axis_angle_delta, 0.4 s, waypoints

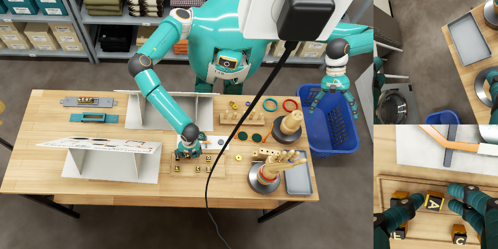R 529 -189 907, 0 0 -100, -16 99 0, 30, tips 0 -24 145, 12 23 146, -12 23 147. L 453 346 1170, 63 17 -76, -34 -82 -46, 126, tips 0 75 145, 12 -74 147, -12 -74 147. Base. Camera 961 -209 2066, -45 1 -89, -1 100 1

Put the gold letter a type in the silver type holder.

right position: -0.1 -0.2 -0.1; rotation: 0.76 0.65 0.00 0.5; gripper: 2.0; thumb: 0.0 0.5 0.0; index: 0.0 -0.4 0.0; middle: 0.0 -0.5 0.0
left position: 0.0 0.0 0.1; rotation: -0.89 -0.46 -0.05 0.6
base: 0.0 0.0 0.0
